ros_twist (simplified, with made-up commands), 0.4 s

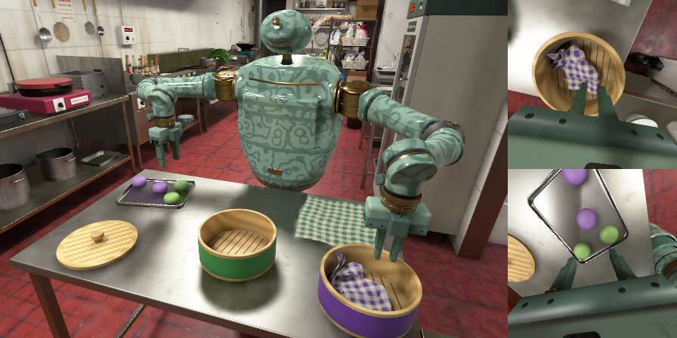R 386 -302 145, 0 0 -100, -100 1 0, 60. L 547 410 130, 0 -1 -100, -22 98 0, 20. Base. Camera 1124 376 554, -82 -39 -42, -44 90 1

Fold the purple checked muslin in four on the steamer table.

right_twist: {linear: {x: 0.000, y: 0.000, z: 0.000}, angular: {x: 0.00, y: 0.00, z: 0.00}}
right_gripper: {position: 0.060}
left_twist: {linear: {x: 0.003, y: 0.002, z: -0.024}, angular: {x: 0.00, y: 0.00, z: 0.04}}
left_gripper: {position: 0.050}
cmd_vel: {linear: {x: 0.000, y: 0.000}, angular: {z: 0.000}}
